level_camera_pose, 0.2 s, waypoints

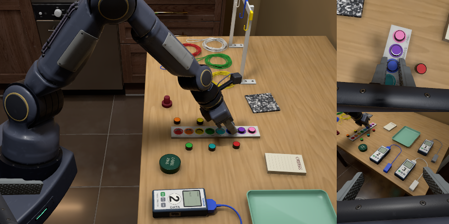R -171 461 329, 69 56 46, 62 -12 -78, 110. L 187 739 818, 53 85 9, 18 0 -98, 20. Camera 766, 0 64 77, 100 0 0
R457615332569556546562488422110 L547685455553585509518500402020

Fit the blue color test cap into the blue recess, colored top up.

L547685455553585509518500402033
